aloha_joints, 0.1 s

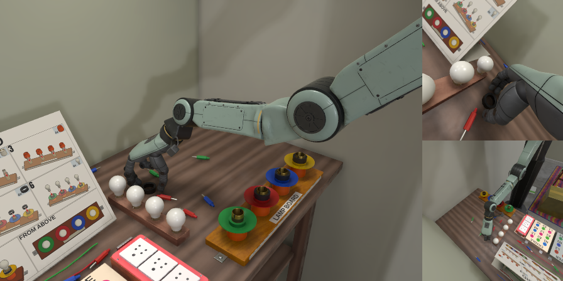R joints 21 38 41 20 -46 -35, 765 -195 871, 0 0 -100, 100 6 0, 54, tips 19 20 148, 31 93 150, 9 93 150, -13 48 80. Torso joints 787. Base. Camera 347 495 1447, 28 -83 -48, -95 -32 1
[0.374, 0.657, 0.718, 0.357, -0.809, -0.607, 0.47, 0.019, 0.020, 0.148, 0.031, 0.093, 0.150, 0.009, 0.093, 0.150, -0.013, 0.048, 0.080, 0.787, 0.000, 0.000, 0.000]

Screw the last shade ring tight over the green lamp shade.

[0.374, 0.661, 0.707, 0.360, -0.802, -0.611, 0.40, 0.019, 0.024, 0.148, 0.031, 0.089, 0.150, 0.009, 0.088, 0.150, -0.013, 0.048, 0.080, 0.787, 0.000, 0.000, 0.000]
